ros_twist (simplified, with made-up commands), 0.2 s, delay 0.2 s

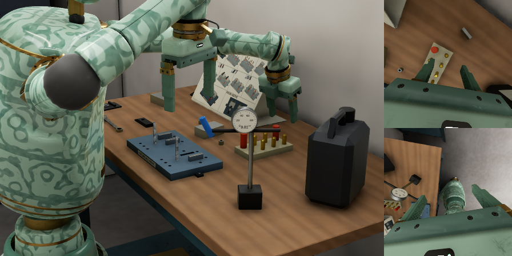R 397 -334 333, -1 0 -100, -61 -79 0, 110. L 642 185 113, 17 19 -97, 73 -68 -1, 63. Base. Camera 433 -1515 716, -3 94 -35, 100 3 -1

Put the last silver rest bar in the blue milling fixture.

right_twist: {linear: {x: 0.000, y: 0.000, z: 0.000}, angular: {x: 0.00, y: 0.00, z: 0.00}}
right_gripper: {position: 0.110}
left_twist: {linear: {x: 0.127, y: 0.057, z: -0.039}, angular: {x: 0.10, y: -0.19, z: -0.69}}
left_gripper: {position: 0.063}
cmd_vel: {linear: {x: 0.000, y: 0.000}, angular: {z: 0.00}}
